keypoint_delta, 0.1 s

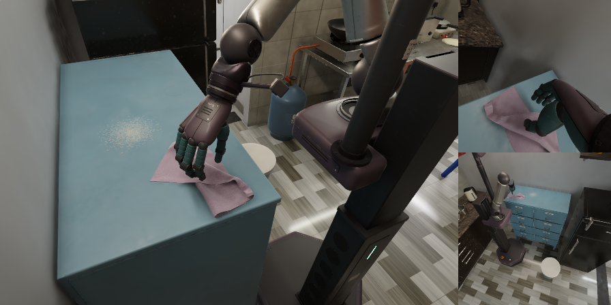R -32 389 403, -2 100 0, -58 -1 -81, 44, tips 15 17 124, 21 76 125, 4 76 125, -12 77 122, -27 79 109. Camera 1575, 1 66 75, 100 -2 0

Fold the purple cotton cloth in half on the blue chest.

R447508513486500508507498486t500500500i500501500m500500500
